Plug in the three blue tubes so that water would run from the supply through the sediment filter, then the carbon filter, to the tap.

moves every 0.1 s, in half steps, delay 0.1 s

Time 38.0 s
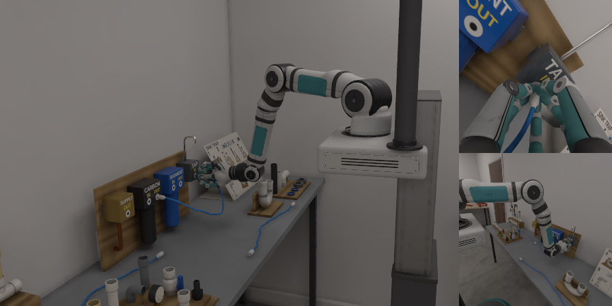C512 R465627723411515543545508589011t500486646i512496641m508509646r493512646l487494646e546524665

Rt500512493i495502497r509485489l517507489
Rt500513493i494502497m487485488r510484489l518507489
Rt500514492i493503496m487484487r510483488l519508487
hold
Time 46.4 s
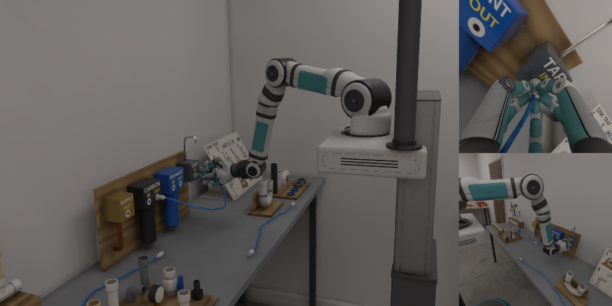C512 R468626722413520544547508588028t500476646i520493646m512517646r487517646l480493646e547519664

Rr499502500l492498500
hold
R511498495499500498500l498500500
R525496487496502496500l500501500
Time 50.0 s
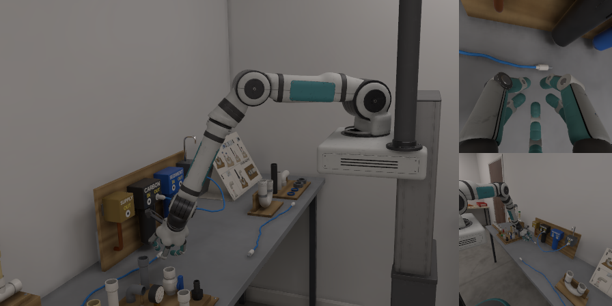C512 R440659613468577556594519528037t500473647i524492647m516522646r485521646l475492647e515525585

hold
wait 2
R502496504
hold
hold
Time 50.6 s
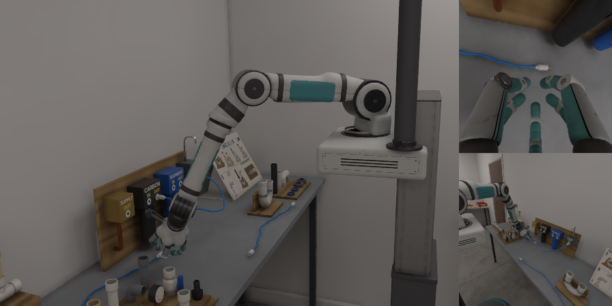C512 R440659613468577556594519528037t500473647i524492647m516522646r485521646l475492647e515525586

R496502509t500501500i499500500l501500500
R487508518499498503500t500505500i495501500m498497500r502497500l505501500
R470516530t500508500i492502500m496494500r504494500l508503500
R456520542500498500500t500508500i495502500m494492500r506492500l506502500
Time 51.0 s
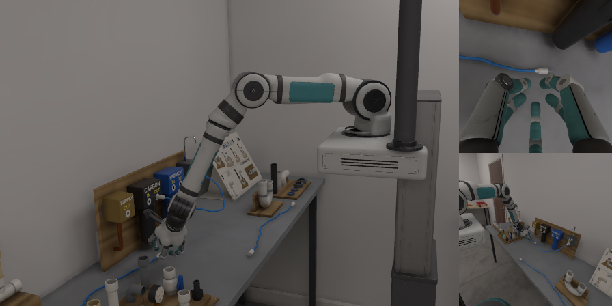C512 R437661616467576555594520529033t500476647i522493647m515520647r486520647l477492647e515526587

R452526546500496500500t500506500i494502500m497496500r503496500l506502500
R458526541t500505500i495502500m497496500r503496500l505502500
R475524526499498503500t500503499i496501498m498497499r502497499l504501498
R490520512499498503500t500507497i491503495m494492496r506492496l510503495
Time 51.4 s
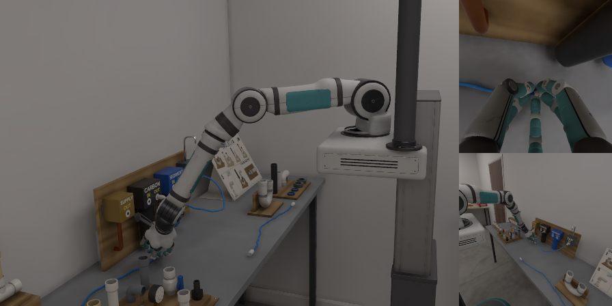C512 R427668625466577554593520530017t500485647i515495647m510514647r490513647l485495647e513540594

R500514504t500501500i499500500m499498500r501498500l501500500
R503510501m500500501
R507506496500504500500t500498501
R515502490500510500500r498503502
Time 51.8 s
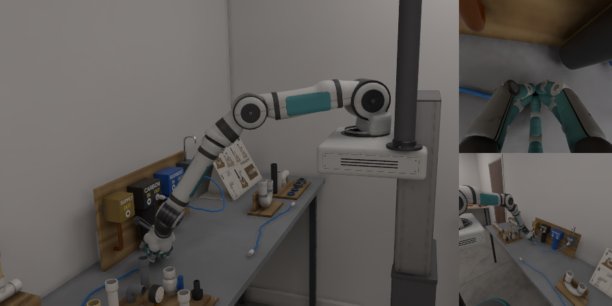C512 R427670625466576555593520530011t500486647i513495647m509511646r494509645l487495646e513543594

R527502478500518500500r497504502
R538502468500524500500r496504503
R544502462500530500500r496504503l498500501
R547500461500534500500m498502501r495504503
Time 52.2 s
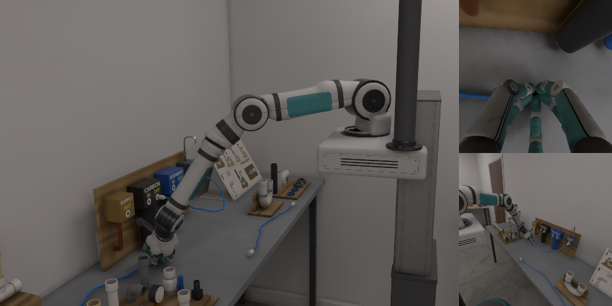C512 R433670619476576560597521513011t500486647i514495647m510510646r494510646l487495646e514544588

R551502459497534499500l497500501
R549500460497534499500m499502501
R546500462499534498500m500502501r500500499l496501501
R541500466500530500500r502499499l496501501
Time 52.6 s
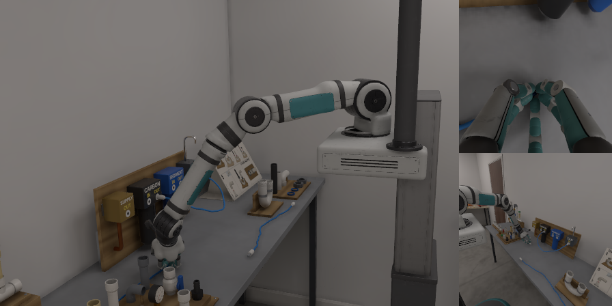C512 R443670611492577564597521488015t500485647i514495647m507512647r489513648l488494646e515545582

R530498476500520500500m501501500r502498499
R520498486499514498500l495502502
R513500494
R506500499m501499500l495503502
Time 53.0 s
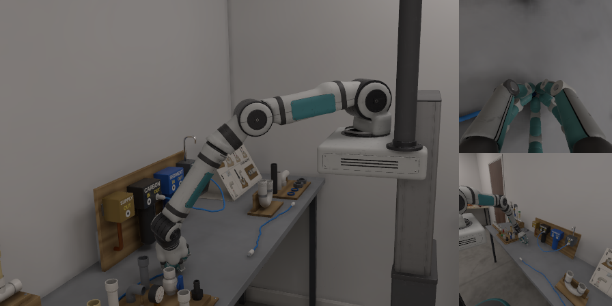C512 R448670607499577564595520477014t500485647i514495647m508513647r491512647l488494646e515546580

hold
Rl494503502
Rl494503502
hold
Rm500499499l494503502
hold
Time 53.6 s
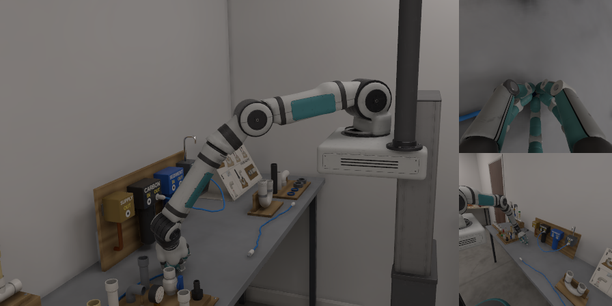C512 R448670607499577564595520477014t500485647i514495647m509512647r491512647l487495646e515546580

Rl493504503
Rt500497500i503499500m502502500r498502500l490503502
Rt500494500i506498500m504505501r496505500l486501502
Rt500491500i509497500m506509501r495508500l481500502
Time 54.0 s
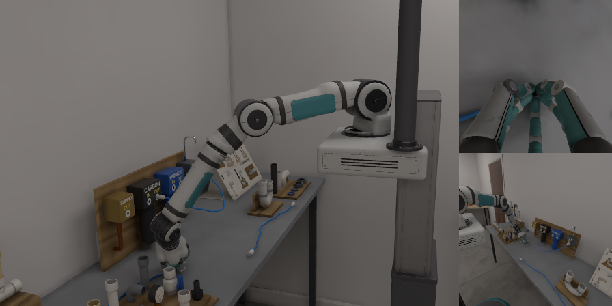C512 R448670607499577564595520477017t500483647i516494647m510513646r490513646l486495645e515546580

Rt500491500i509497500m507511501r495508500l478498502
Rl477498503
Rm502503500l477497504
Rl478497505
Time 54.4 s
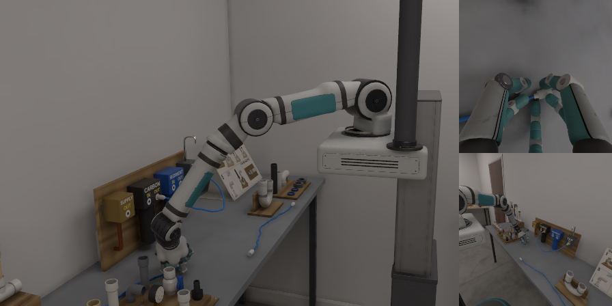C512 R448670607499577564595520477036t500474647i524492647m516522647r486520646l480494642e515546580

Ri501500500l478497506
R502500499l477497507
R502488499l477497508
R502474499499502503500m500499500l477497508
